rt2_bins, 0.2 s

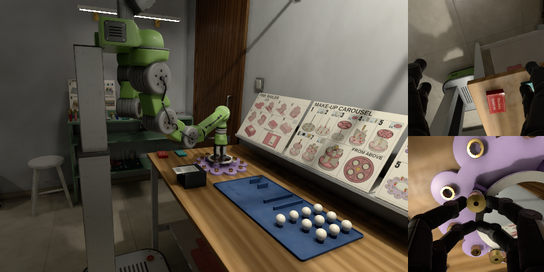R 515 42 66, 0 0 -100, 32 95 0, 20, tips 18 -17 146, 18 19 147, -18 6 143, -18 -6 143. L 270 564 151, 0 0 -100, 95 -31 0, 126, tips 18 74 147, 18 -74 147, -18 -74 147, -18 74 147. Base. Camera -130 -1120 539, 41 88 -25, 91 -42 4

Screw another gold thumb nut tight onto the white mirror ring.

0 124 123 128 127 128 39 245 128 128 128 128 128 128 128 127 127 128 129 127 128 128 128 128 128 128 0 128 128 128 128 128 128 128 128 128 128 128 128 128 128 128
